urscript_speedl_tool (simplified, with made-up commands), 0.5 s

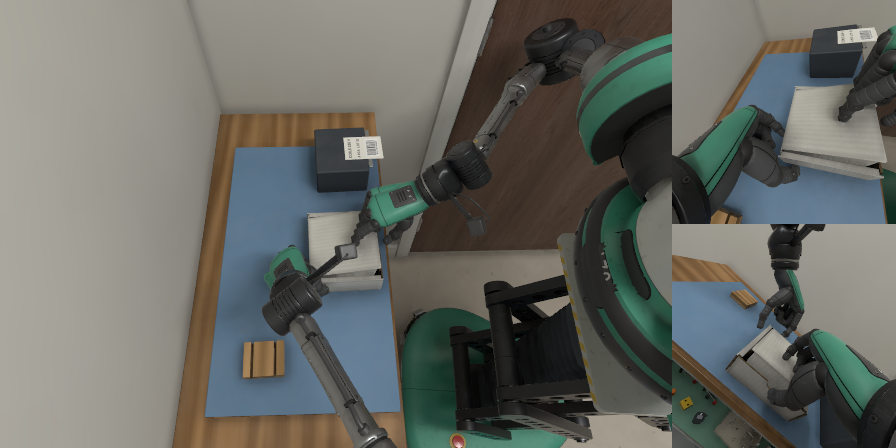R 75 718 381, -28 96 -8, -92 -29 -25, 32, tips 16 14 125, 15 80 125, 7 43 71, -10 40 64, -21 40 57. L -34 739 317, 35 92 15, 57 -9 -81, 33, tips 15 -13 124, 15 -79 126, 6 -43 74, -10 -40 66, -21 -39 60. Base. Camera 799, 1 87 50, 100 -1 0

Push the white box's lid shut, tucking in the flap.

right: speedl(in_tool([-0.003, -0.003, -0.003, 0.18, 0.00, -0.01]), a=5)
right: rq_move(174)
right: set_thumb([0.000, 0.000, 0.000])
right: set_index([0.002, -0.004, 0.000])
right: set_middle([0.000, 0.000, 0.000])
right: set_ring([0.000, 0.000, 0.000])
right: set_little([0.000, 0.000, 0.000])
left: speedl(in_tool([0.000, 0.000, 0.000, 0.00, 0.00, 0.00]), a=5)
left: rq_move(168)
left: set_thumb([0.000, 0.000, 0.000])
left: set_index([-0.001, -0.001, -0.002])
left: set_middle([0.000, 0.000, 0.000])
left: set_ring([0.000, 0.000, 0.000])
left: set_little([0.000, 0.000, 0.000])
set_base([0.000, 0.000, 0.000])
